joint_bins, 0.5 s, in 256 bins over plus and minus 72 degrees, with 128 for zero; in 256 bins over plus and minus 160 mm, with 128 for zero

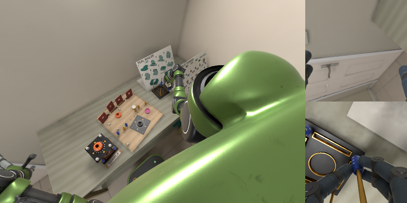R joints 46 30 59 36 -84 97, 520 -593 76, -6 -4 -100, -81 -58 7, 7, tips 0 -13 145, 12 12 146, -12 11 147. L joints 25 0 130 0 -109 -1, 524 426 301, 80 37 -47, -43 -20 -88, 126, tips 0 75 145, 12 -74 147, -12 -74 147. Torso joints 689. Base. Head -40 57. Camera 87 -46 901, 42 -34 -84, -64 -77 0

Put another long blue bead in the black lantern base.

128 128 126 128 129 127 0 128 126 129 128 130 128 128 131 129 128 128 128 128 128 128 255 128 128 128 128 128 128 128 128 128 128 128 128 128 128 128
